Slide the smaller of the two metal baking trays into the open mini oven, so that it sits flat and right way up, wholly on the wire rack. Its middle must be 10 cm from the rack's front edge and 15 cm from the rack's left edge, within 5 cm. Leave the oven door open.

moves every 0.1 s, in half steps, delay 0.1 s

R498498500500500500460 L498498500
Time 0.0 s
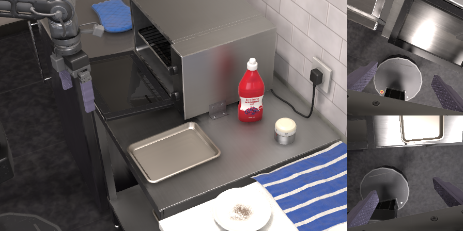C540 R428730540500600500559500419110e345653531 L405730629500600500559500419110e321657615

R506504497500500500460
R520510496500502500460
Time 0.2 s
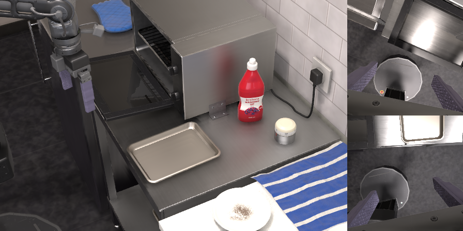C540 R428730540500600500559500419110e345653531 L405730630500600500559500419110e321657615

R541522491
R565538486500502500460
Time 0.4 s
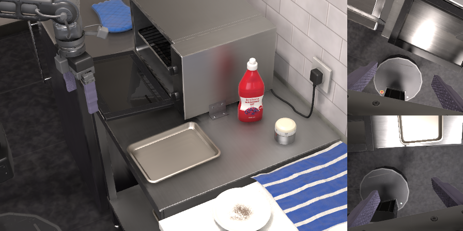C540 R432731539500600500558500419100e347653530 L404730630500600500559500419110e321657615

R583548482500504498460 L498500498
R588550482500506498460
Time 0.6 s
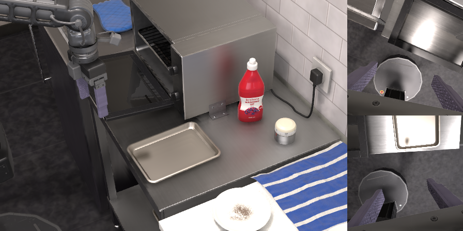C540 R440736538499600499557500418082e356652527 L404730630500600500559500419110e321657615

R588550482500506498460
R588548482502504498463
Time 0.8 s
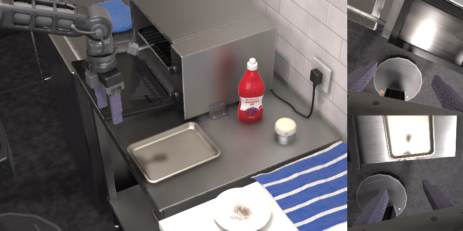C540 R450742536499600499556500417064e368653519 L405730630500600500559500419110e321656615

R590548481502504498500e614574388
R593550483500506498500
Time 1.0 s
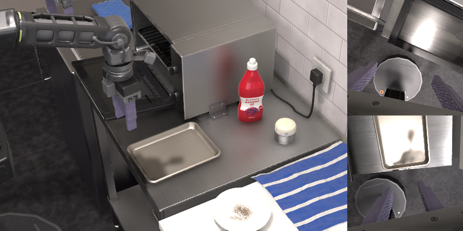C540 R460748534499600500554501416046e380659507 L405730629500600500559500419110e321656615

R593554485
R591554483500504496500e583568490
